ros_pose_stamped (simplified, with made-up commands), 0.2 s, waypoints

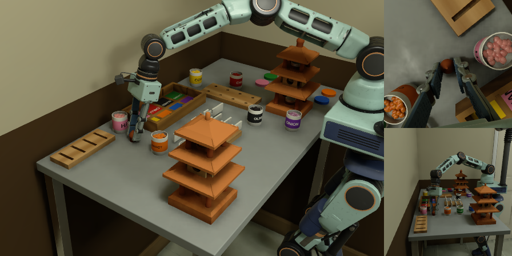R 606 423 30, 9 24 -97, 93 -37 -1, 25. Base. Camera -194 1317 748, 47 -72 -51, -83 -56 4
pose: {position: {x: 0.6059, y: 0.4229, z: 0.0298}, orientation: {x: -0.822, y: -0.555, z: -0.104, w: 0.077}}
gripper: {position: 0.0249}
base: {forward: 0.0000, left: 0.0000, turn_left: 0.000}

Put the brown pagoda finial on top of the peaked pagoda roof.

pose: {position: {x: 0.6048, y: 0.4238, z: 0.0458}, orientation: {x: -0.822, y: -0.555, z: -0.103, w: 0.076}}
gripper: {position: 0.0213}
